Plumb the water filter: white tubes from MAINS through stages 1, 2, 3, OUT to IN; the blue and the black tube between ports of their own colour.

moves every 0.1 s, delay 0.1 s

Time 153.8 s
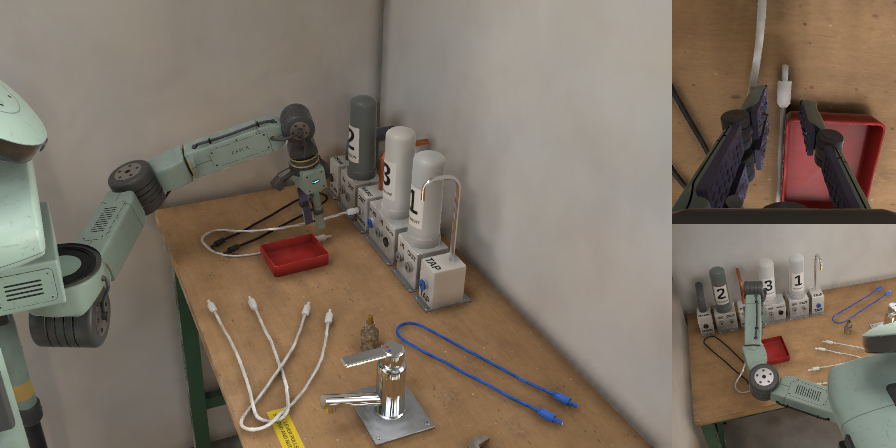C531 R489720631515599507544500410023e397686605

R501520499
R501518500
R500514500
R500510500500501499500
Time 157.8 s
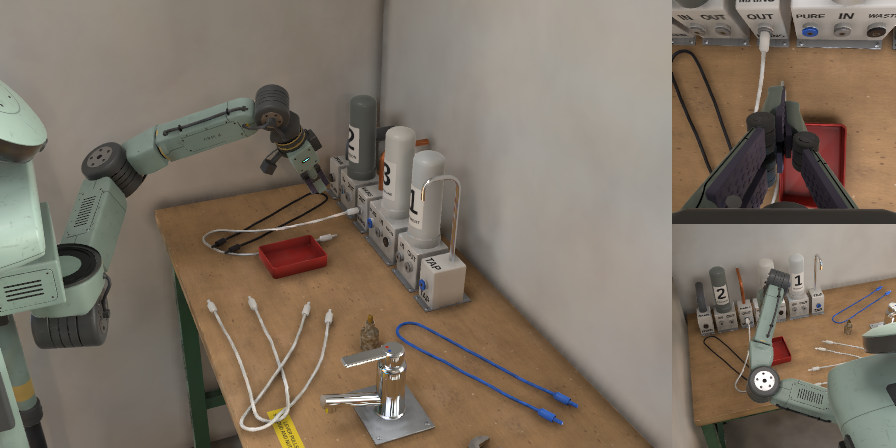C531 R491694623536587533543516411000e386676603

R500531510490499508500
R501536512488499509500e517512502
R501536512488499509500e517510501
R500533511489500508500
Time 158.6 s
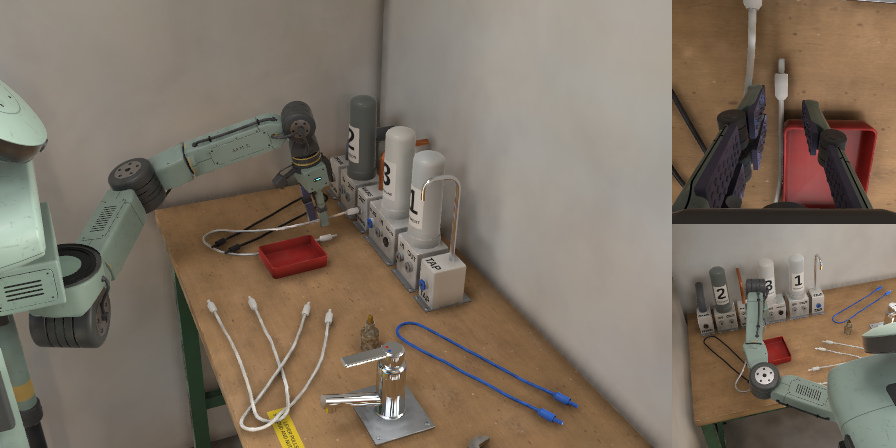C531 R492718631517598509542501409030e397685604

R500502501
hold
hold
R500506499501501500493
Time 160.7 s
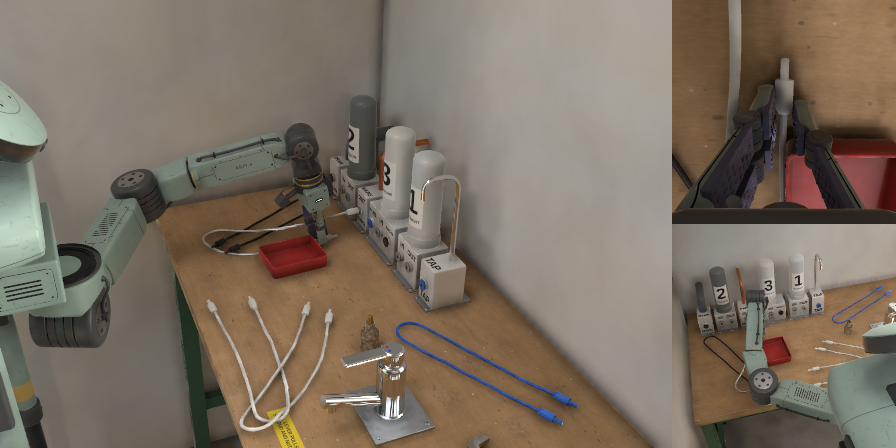C531 R491730631515599508541501409013e397691605

hold
hold
R500491499
R501479499
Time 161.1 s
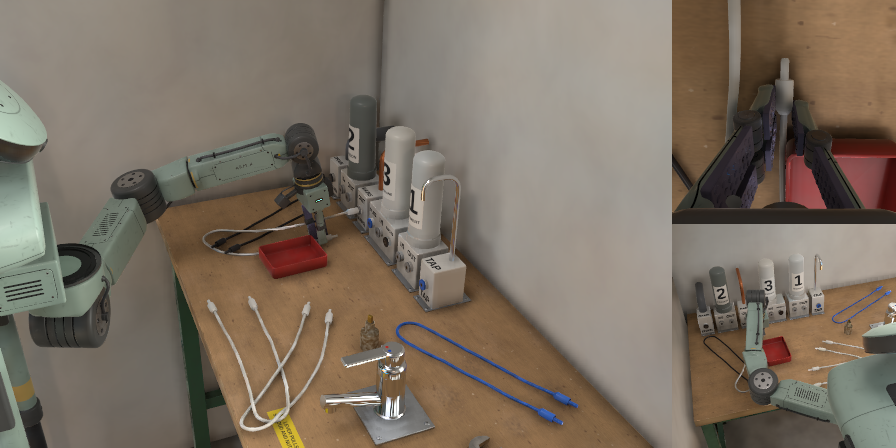C531 R491730631515599508541501409013e397691605

R501463497503500498500
R502452494506499495500e496476497
R502446492510499492500e486472496
R502448491513500490500
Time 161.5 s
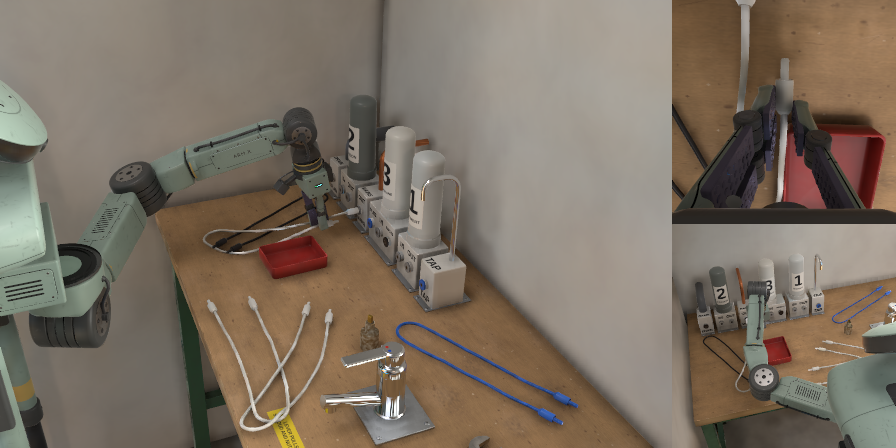C531 R492717630518598512542503409013e397685604

R502453491515500488500
R502452490515500487500
R503450490514500488500e483480495
R504449489512500490500e489477493
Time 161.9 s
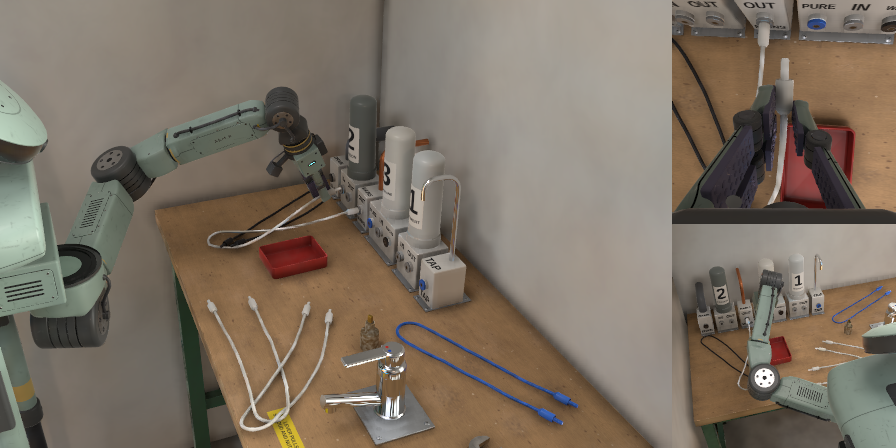C531 R493694625536588532544515411013e387675603

R505446489508500493500e500476492
R505446488503500496500e508475490
R507446488500501498500e514472488
R507447487e517472486
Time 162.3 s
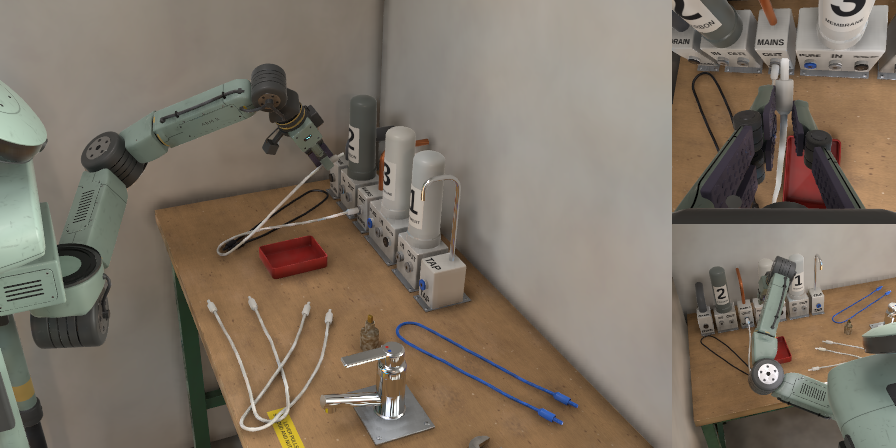C531 R495675621543581540545519413013e388667600

R508447485499501499500e524478487
R510449481499501499500e529483487
R514460474498502498500
R518474467498502498500
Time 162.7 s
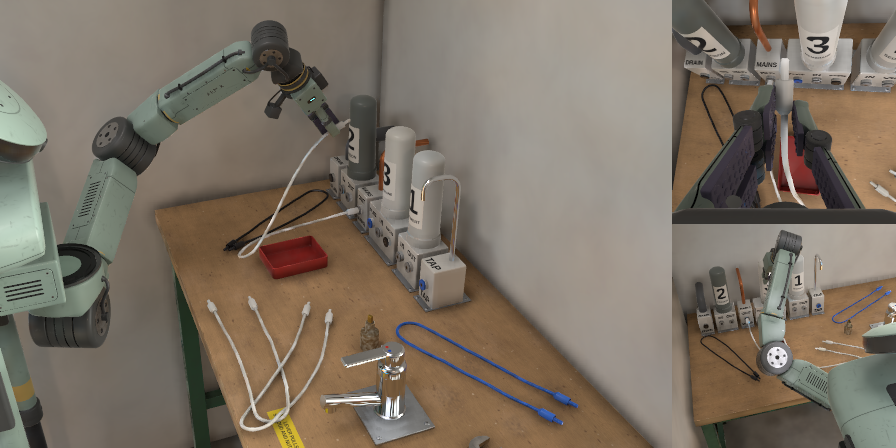C531 R498651613545581538544517412013e401656593

R517504467498502498500
R516531471498502498500e502515508
R513550478497502498500e495526515
R509554483497502499500e495527515
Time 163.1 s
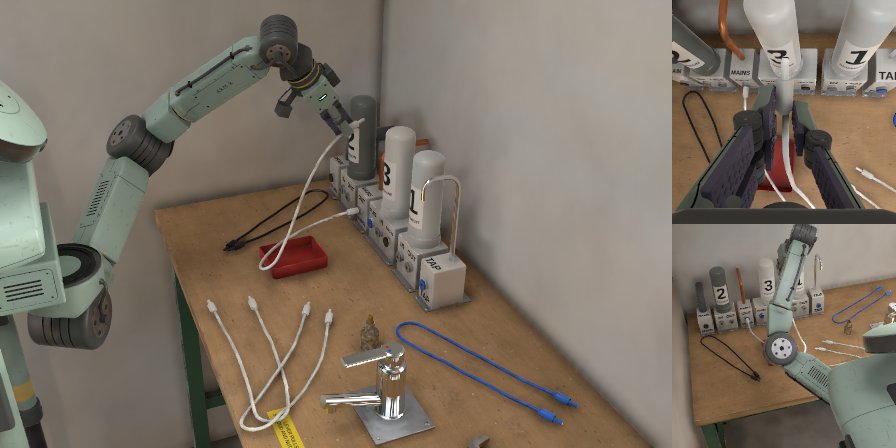C531 R505655601548580535542514410013e403659594

R508556485497502501500e497529514
R508555487496501503500e502526511
R508554489493501507500e510523507
R509552490490501511500e515514502
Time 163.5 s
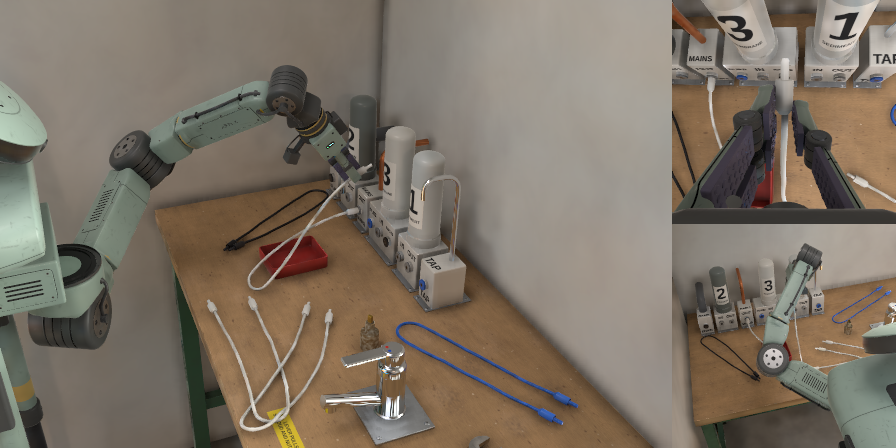C531 R508675595548582531540511409013e403668599

R509550492489501515500e521509498
R510548494489501516500e525512497
R510548495489501516500e529516496
R512550495489501515500e530519495
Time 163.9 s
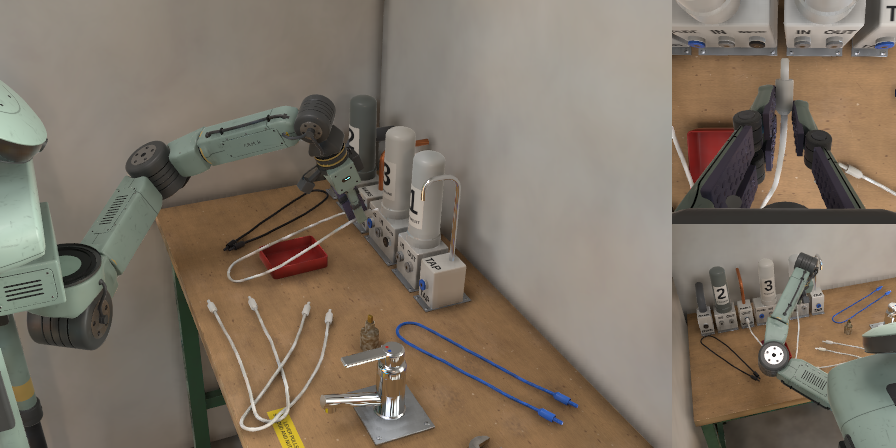C531 R512695592532593518537505407013e411674598

R514547497493501511500e526520495
R514542499496500506500e519519497
R513531500
R510518502
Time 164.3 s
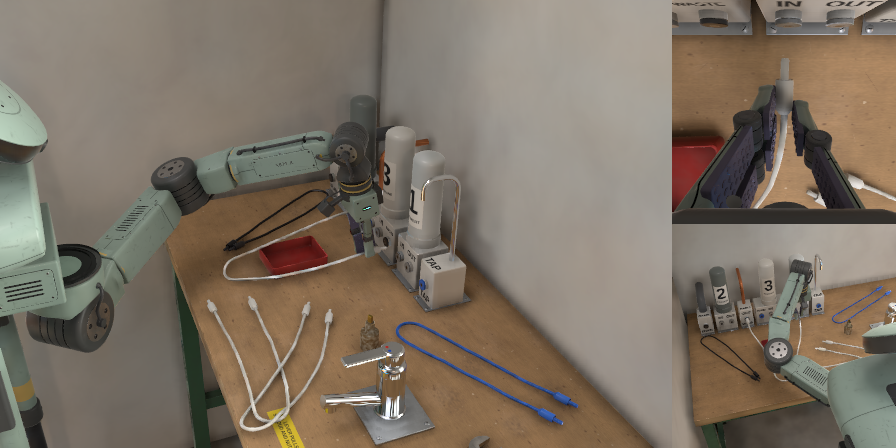C531 R517715590516599506536500407013e422682597

R506507501
hold
hold
hold
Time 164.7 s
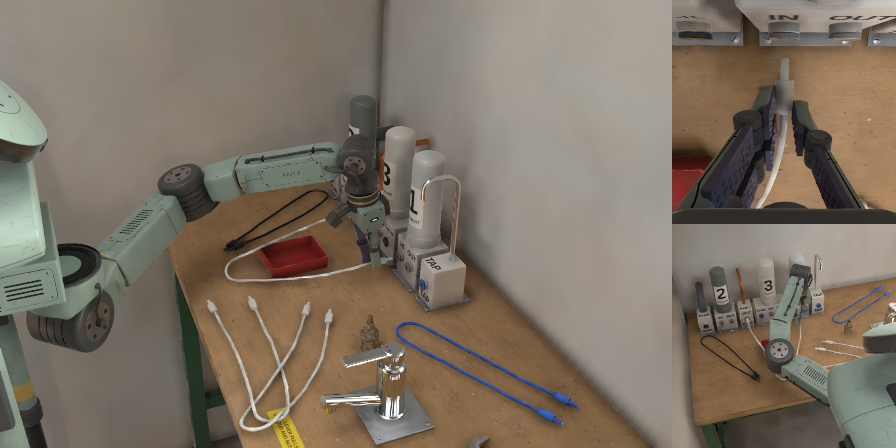C531 R520720591516599506536500407013e424684596

R503499502500500501500
R506499504
R508500504
R508500503
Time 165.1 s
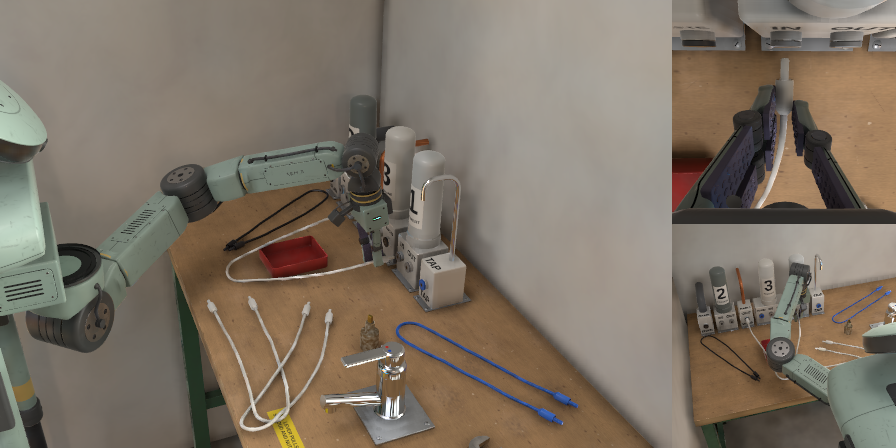C531 R522720592515599506536500407013e425684595

R508500503
R509500503501500499500
R509500503
R510500504501500498500
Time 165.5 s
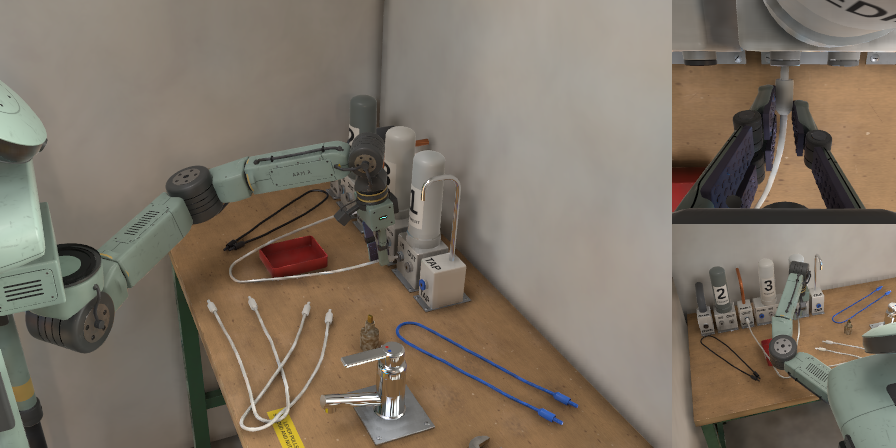C531 R525720593515599506536501407013e428684594

R510500504501500497500
R510500504501499496500
R514501505
R516501506502499495500
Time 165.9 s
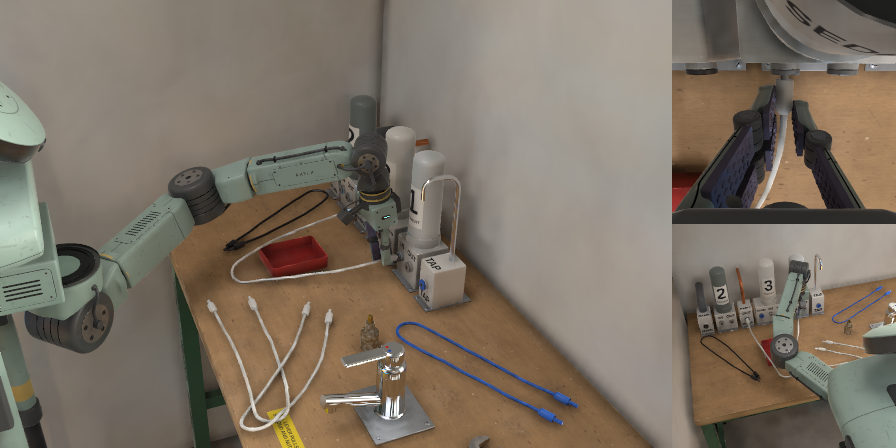C531 R526720593515599506536500407013e430684593

R514501506
R511500505
R506500503501500497500
R502500501500500499500e496497501
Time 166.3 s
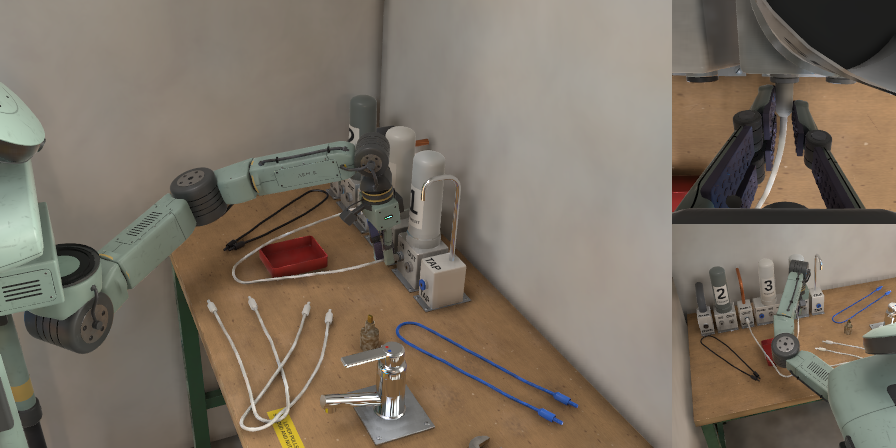C531 R527720594515599507537501407013e431684592

R498499500500501500500
R496499499500501501500
R496499499
hold
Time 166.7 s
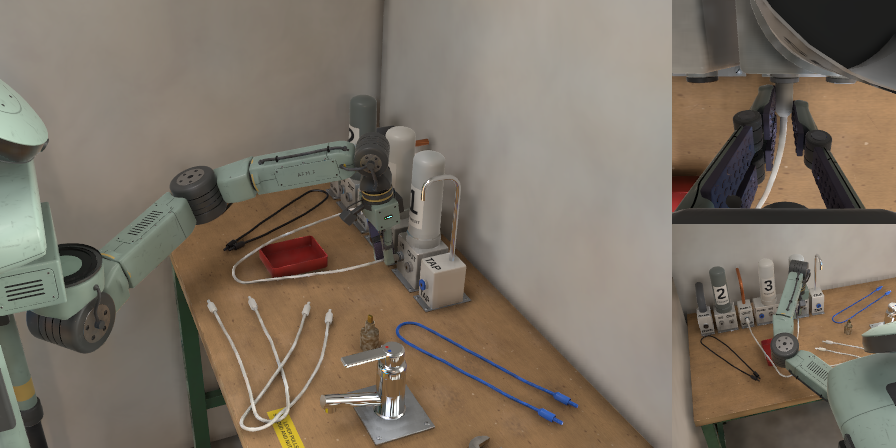C531 R527720594516599507536501407013e430683593

hold
R499499500500500500500
hold
hold
hold
R500500500
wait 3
R500500500500500500517
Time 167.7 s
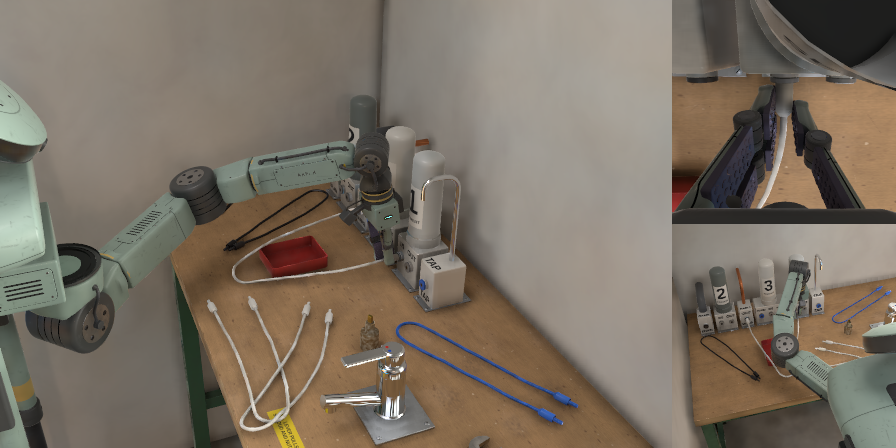C531 R527720594516599507536501407013e430684593

hold
hold
hold
hold
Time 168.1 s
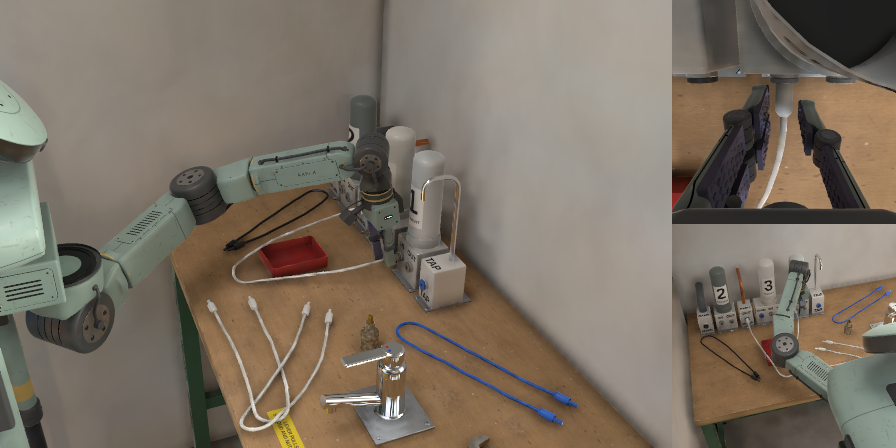C531 R527720594516599507536501407030e430684593

hold
R498498499
R491491497499500501500
R483483495499498501500
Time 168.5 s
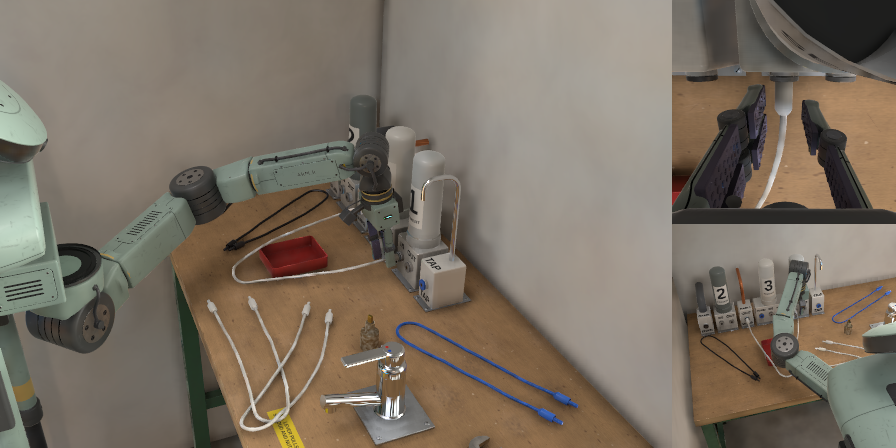C531 R527719593516599507536501407030e430683593

R476481491501492498500
R472484489502487495500
R473490490503485491500e462495515
R475494491504486488500
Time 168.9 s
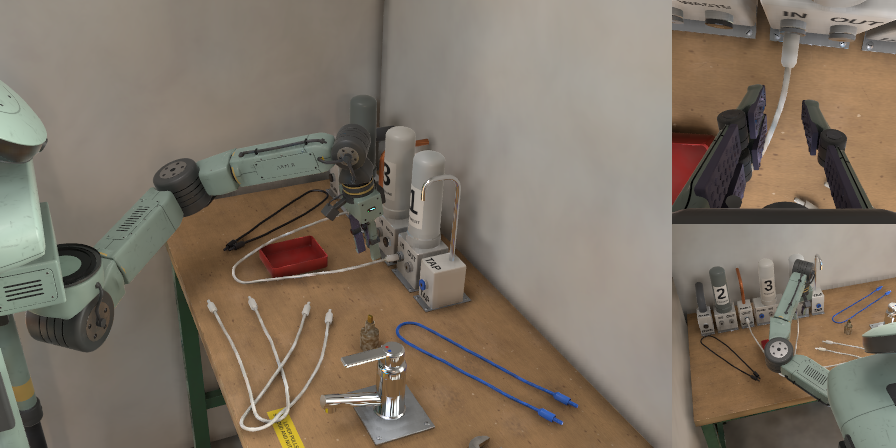C531 R517712590519598510547500412030e422681596

R477497491504487486500
R477498491504487485500
R475500491503487484500
R473500490502488485500e460508509
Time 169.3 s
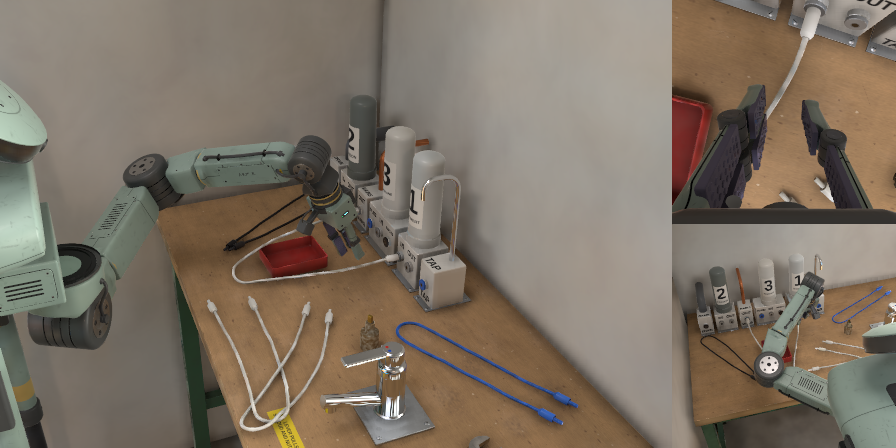C531 R507711586536591522563494423030e406681602

R469500489499487486500e460509507
R465500487497485487500e463507504
R461501486494484491500e467506502
R458500485492483495500e471504501
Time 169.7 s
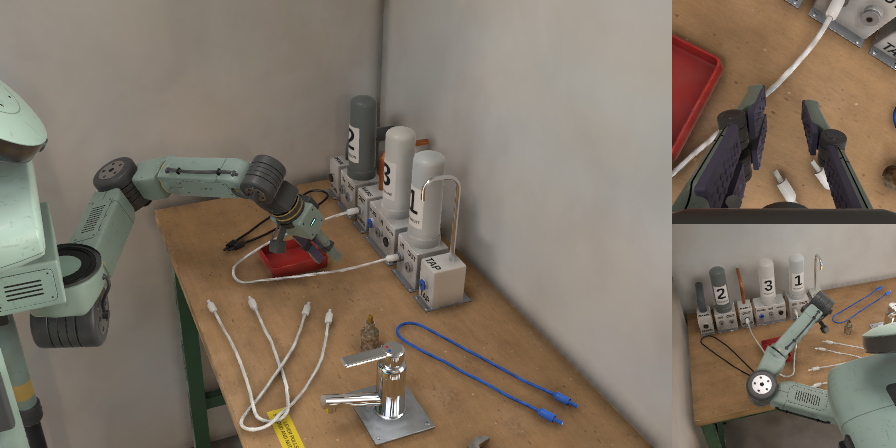C531 R493711581548582529574479436030e389685605

R457500484490483497500e473504500
R455501483490482497500e473504499
R455501484490482497500e473504498
R457501484490482498500e473502498
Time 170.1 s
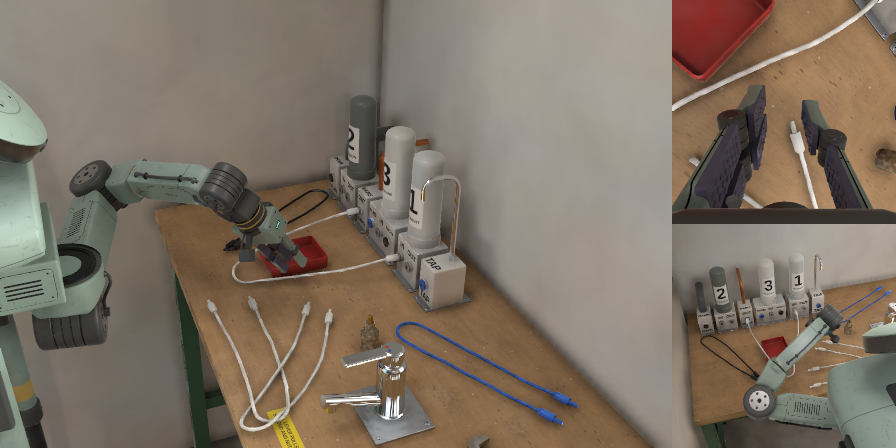C531 R475711575547583530585467460030e377687605

R459502485490482499500e478499496
R461503486490483502500e480494495
R468502489490484506500e482477492
R473502491490485510500e488471492
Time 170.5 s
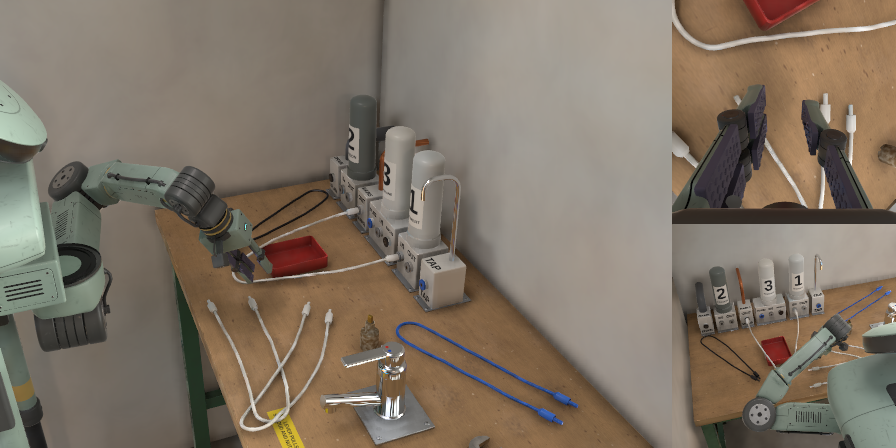C531 R459712569540587530592462487030e367687603

R478502492490486512500e498473493
R480503492490487513500e503479495
R482503493491486514500e500467490
R483503494492486514500e501466488
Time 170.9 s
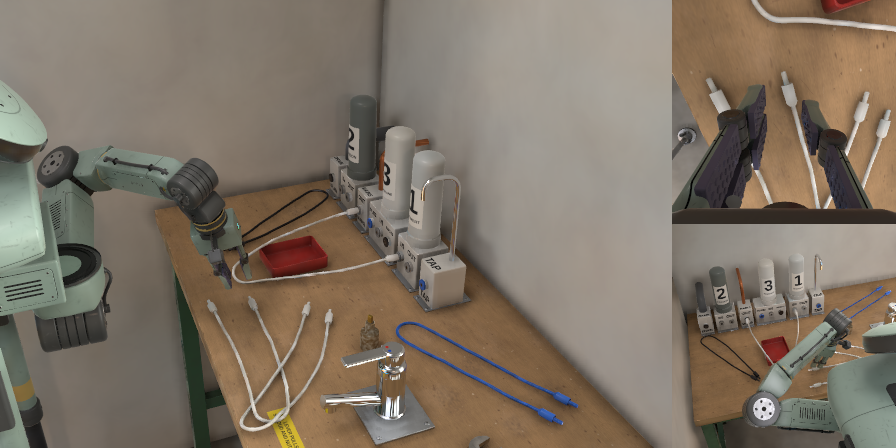C531 R450713565520595523597477510030e364676600

R484504494493485513500e505474491
R485506495494485512500e508484495
R485508495497485509500
R487509495499486506500
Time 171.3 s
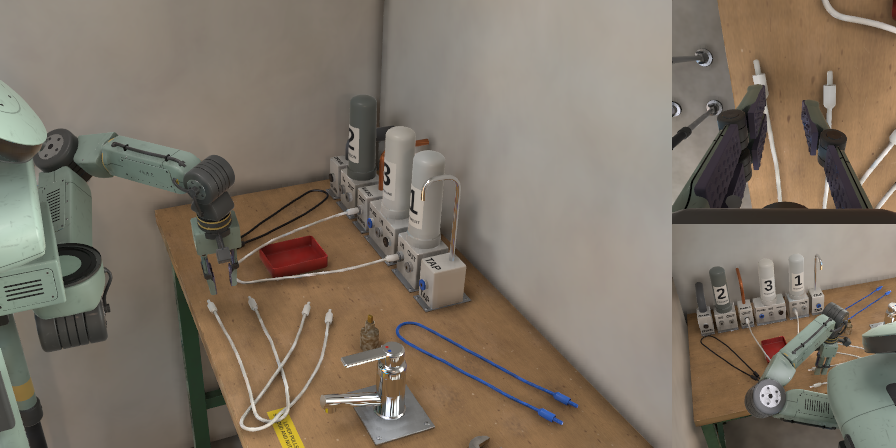C531 R443715563498599517595497532030e365665597

R489510495500490503500
R493511497500495501500
hold
R499502500
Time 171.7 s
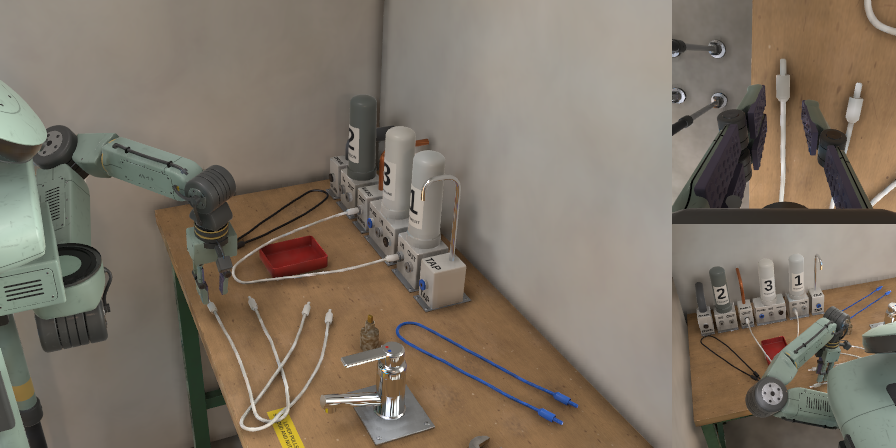C531 R439719562492598516590500543030e365663596

hold
hold
R500507500
R500513500
R501518499
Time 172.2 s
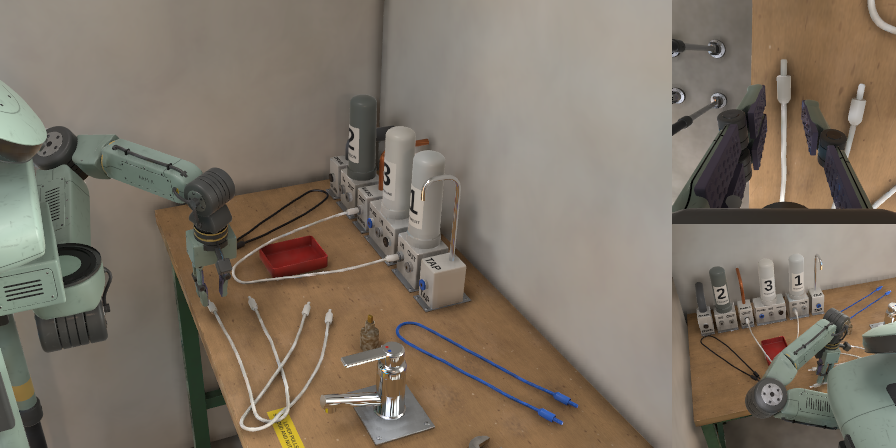C531 R439722562492598516590500543030e365664596

R501519499
R500518499
R500515500
R500510500
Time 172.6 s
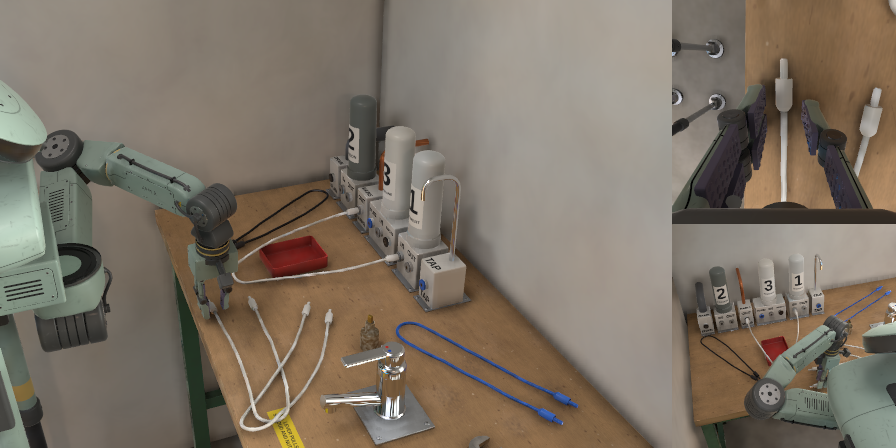C531 R439728561492598516590500543030e366666597

R500506500
R500503500
R500502500500499500470
hold
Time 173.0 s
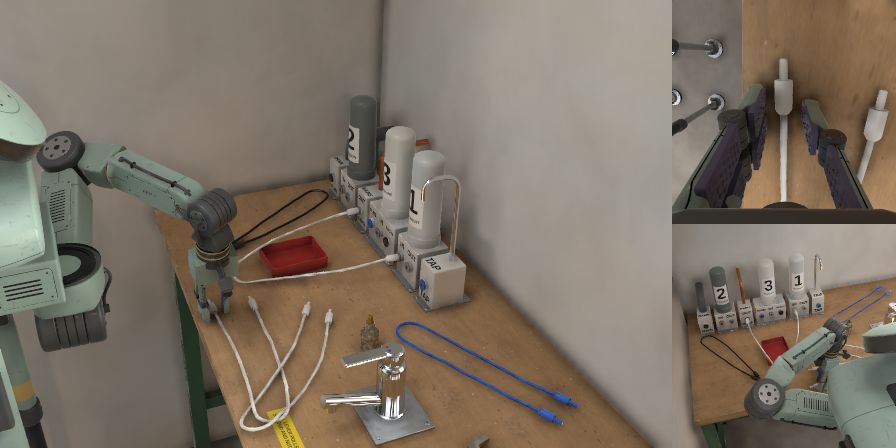C531 R439730561492598516590500543030e366667598

hold
hold
R501502500
hold
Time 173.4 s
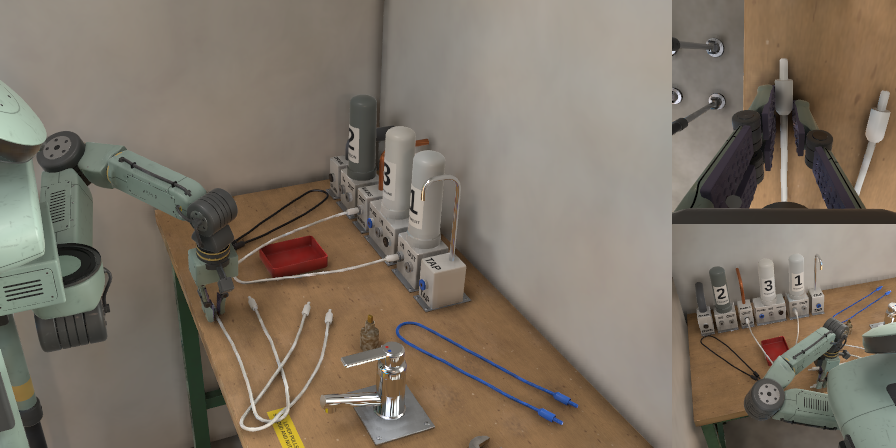C531 R439730561492598516590501543014e366667598

hold
hold
hold
hold
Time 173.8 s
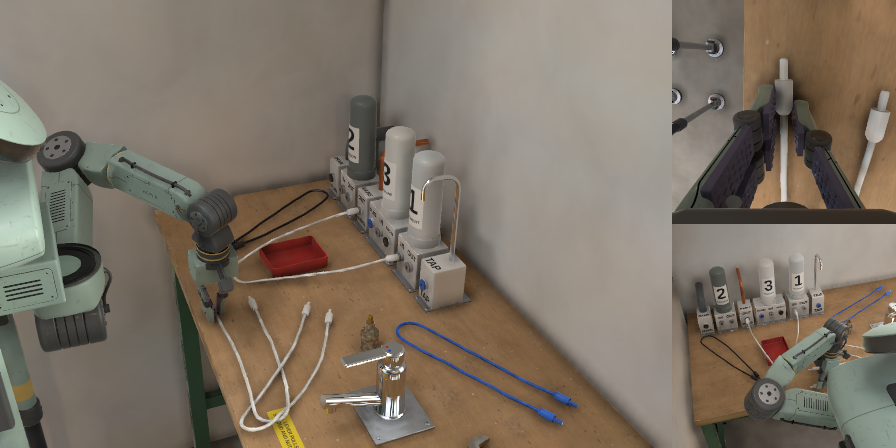C531 R439730561492598516590500543013e366667598

hold
hold
R498492503
R495482507500501499500
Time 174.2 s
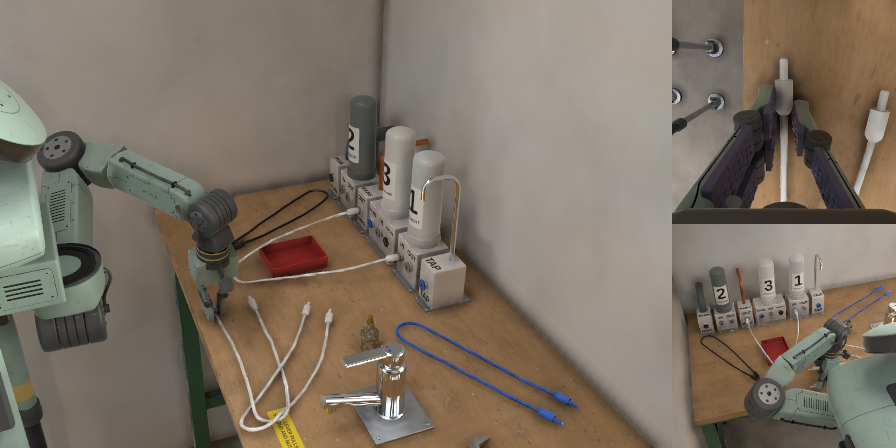C531 R439730561492598516590500543013e366667598

R487470516501504497500
R480466523503508494500
R477468527506512492500
R478475525509514491500e448514479
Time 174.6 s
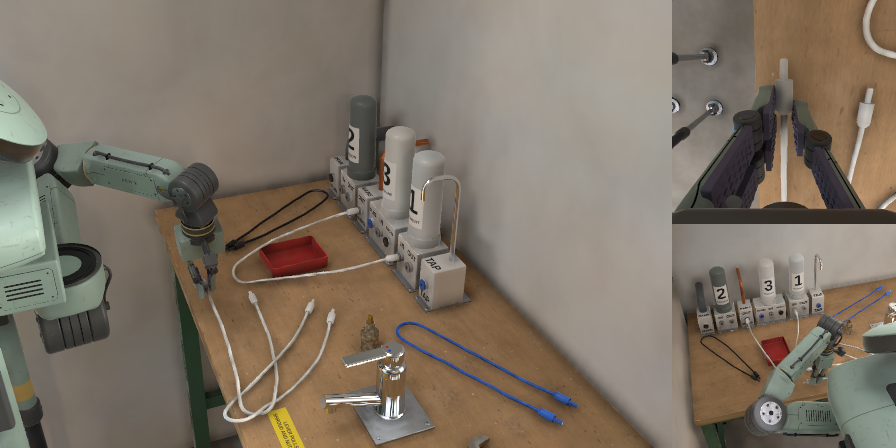C531 R433718568500598518593493536013e355669595

R480480525511514492500e448508473
R480482525513514494500e451506470
R481483527514513495500e457509470
R483484528516513497500e465514475
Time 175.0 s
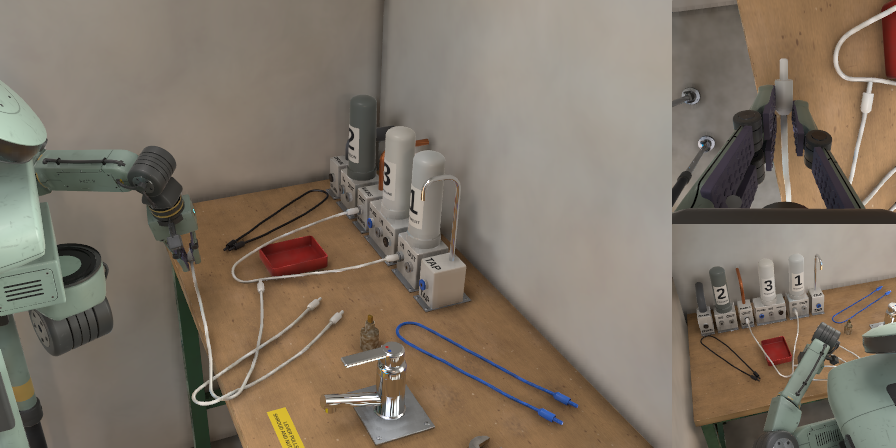C531 R425710579516593532597479514013e334674585

R486484532515513501500e477516485
R488485537514513505500e486515492
R492486542511514508500e496510498
R497487546509515510500e498500498
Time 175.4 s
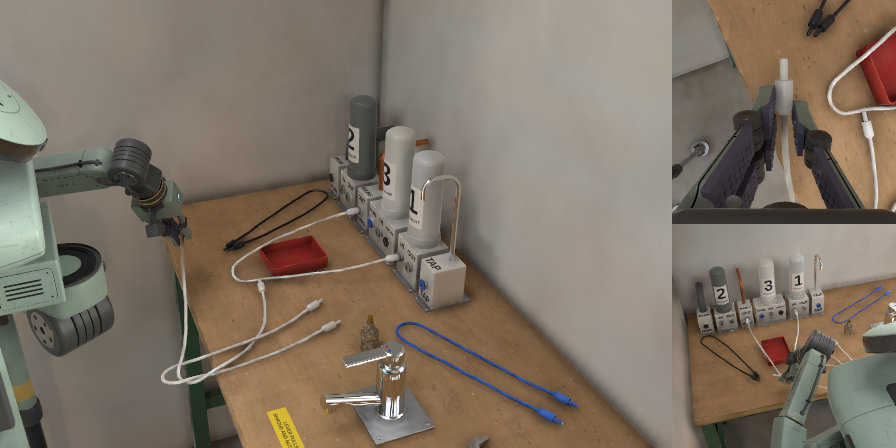C531 R419703593521586546598480492013e323681578

R504490550508515511500e502487498
R509493550507515510500e507486502
R511496541506512508500e509493507
R509498528504508505500e509498508
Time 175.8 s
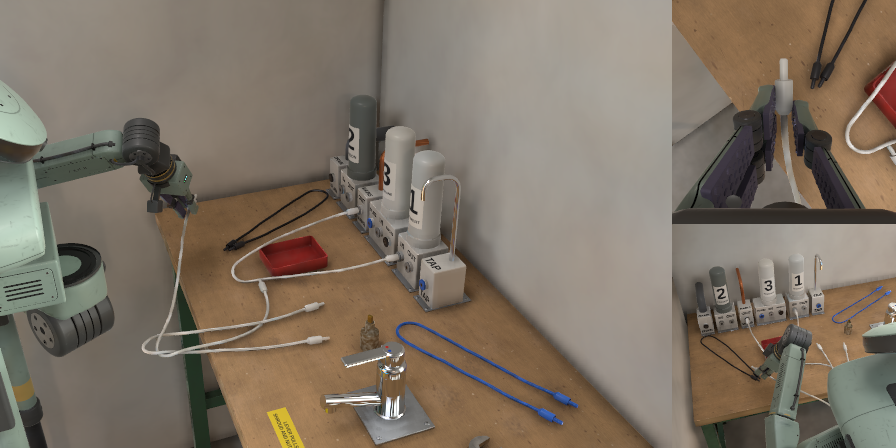C531 R421700612519584550595496470013e324678578

R506499514
R503500504501502500500
hold
R500500500500500500500
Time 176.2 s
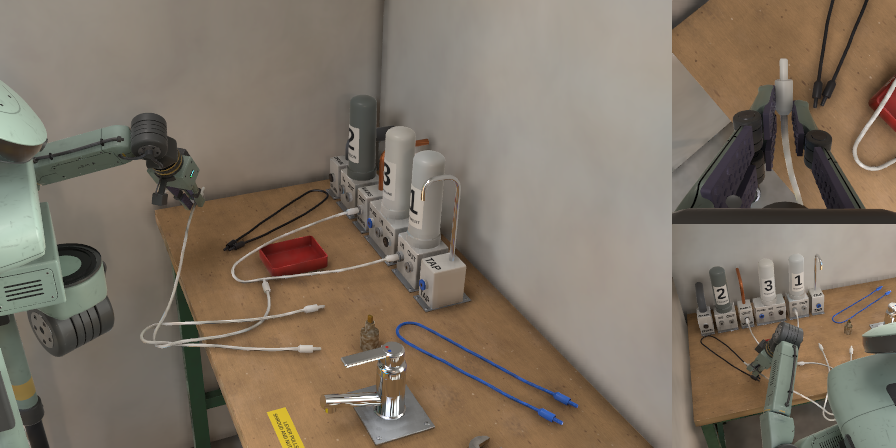C531 R423699618520583552593500464013e326678580

R500500500
B501501500
B506507500
B514517500
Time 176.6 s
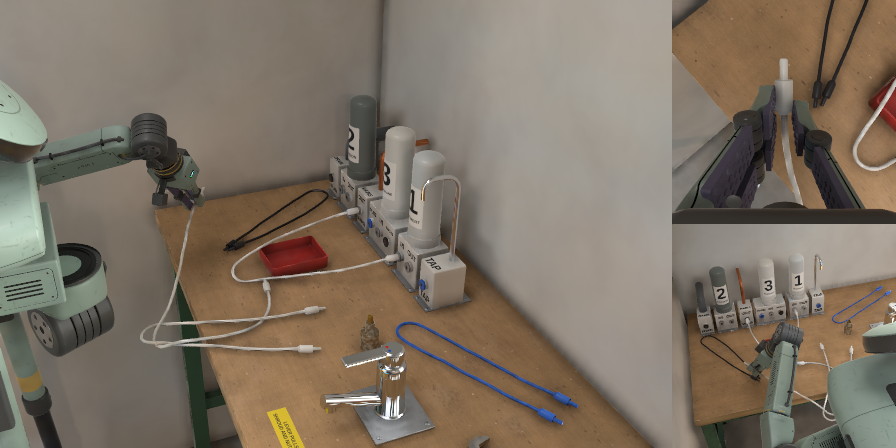C531 R423699618520583552594500465013e326678580

B521526500
B524530500
B522529500
B517522500
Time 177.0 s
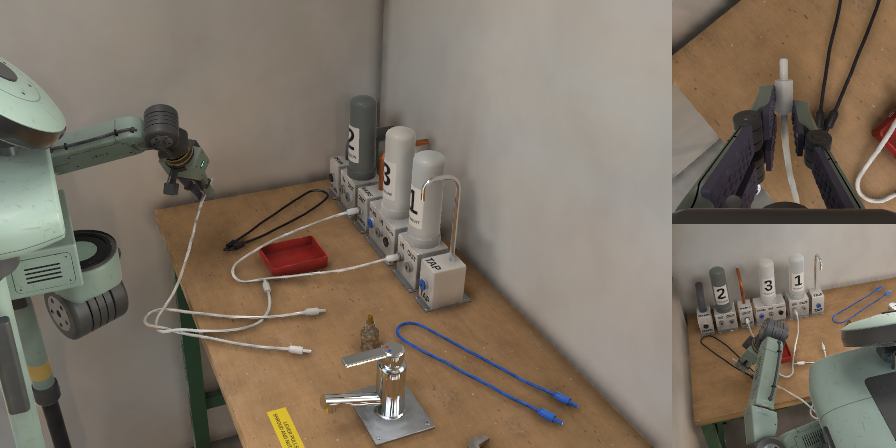C531 R427700631520583552594500465013e330678592

B509511500
hold
hold
hold
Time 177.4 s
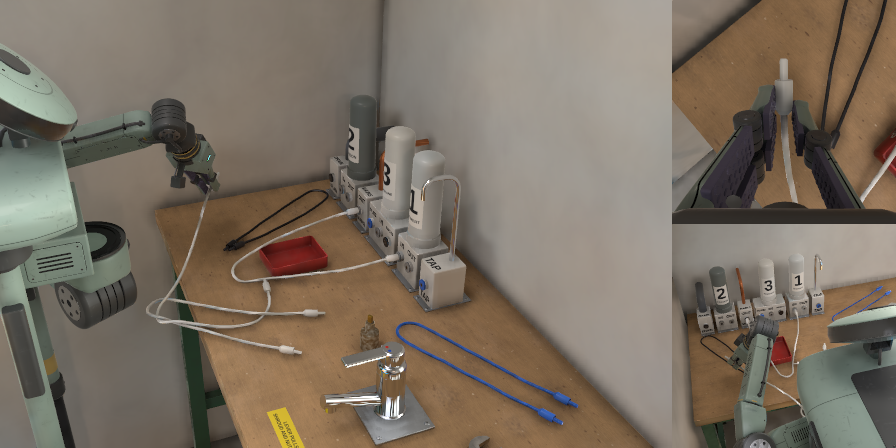C531 R429699636520583552594500465013e332678599

hold
hold
hold
hold
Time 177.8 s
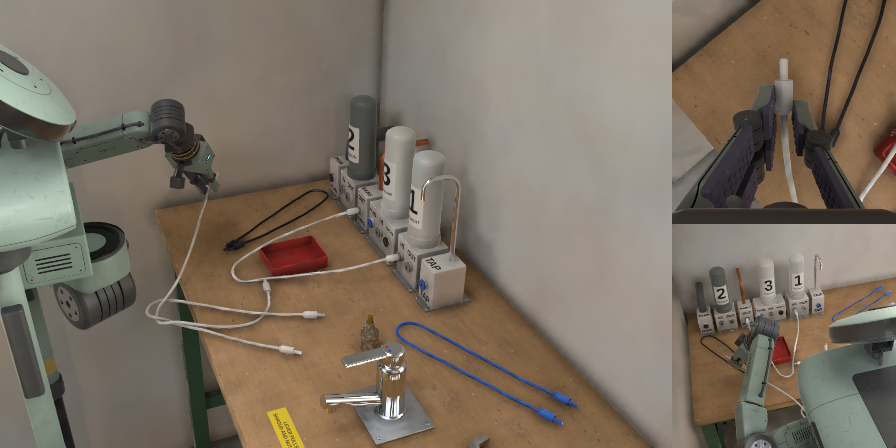C531 R429699636520583552594500465013e332678599

R504500508501502501500
R509500518502506503500
R518502529503510505500
R526504537505513506500e521500517
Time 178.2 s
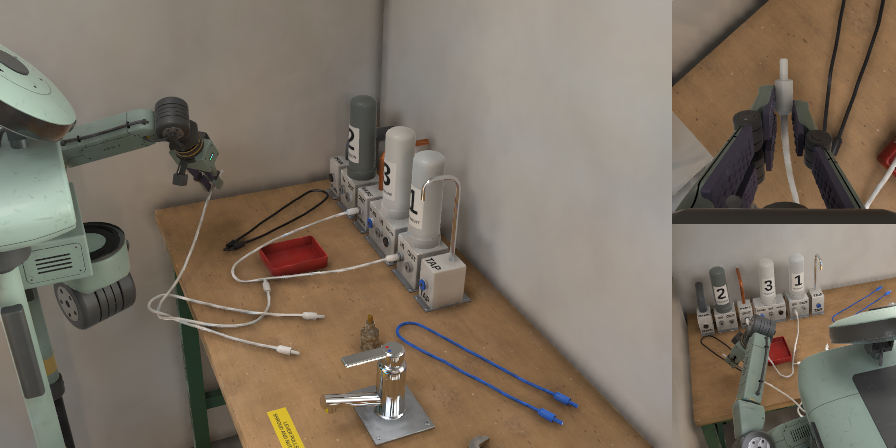C531 R431700641520583552591503460013e333678600

R533507537506515506500e525500519
R537509534506516507500e528500520
R540511527502516507500e532501521
R540511521498515507500e536502521
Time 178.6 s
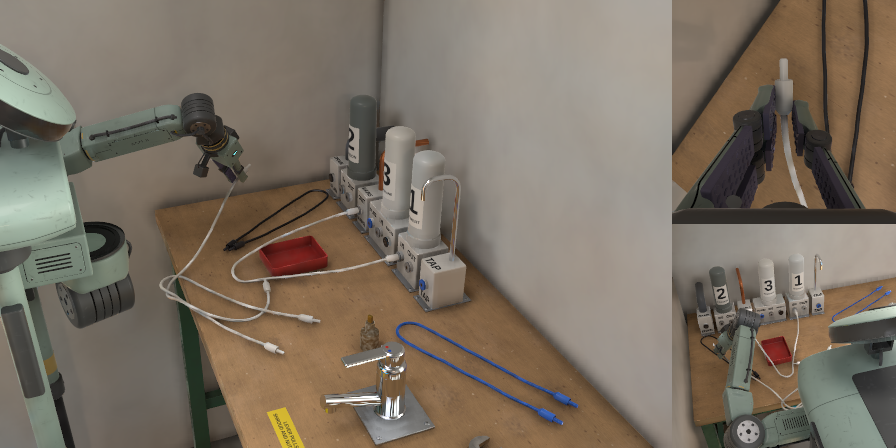C531 R445703655523582553580515442013e344678608

R538511516493514507500e540500520
R534511512490513507500e539499517
R531511509489512507500
R530510507489512507500
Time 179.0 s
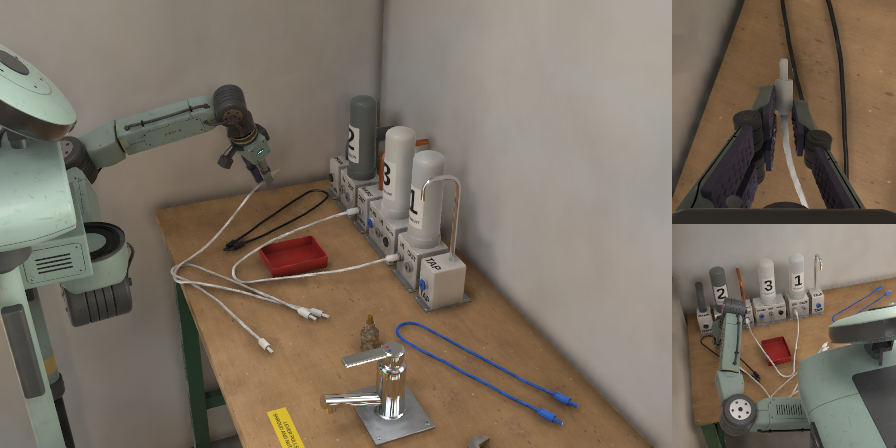C531 R461708662522591536564514425013e364678618

R530510506489512507500
R530511505488512506500
R531512505489512506500
R532513506490513505500e547504505
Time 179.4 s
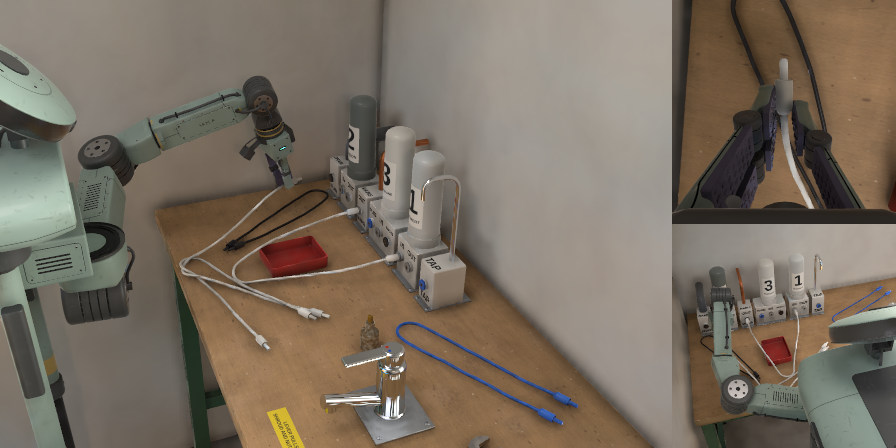C531 R474713664518597516549505413013e383680622

R533515506493512503500e545504503
R534515506496510502500e540506500
R527513506e531506500
R518509505500502500500e519504499
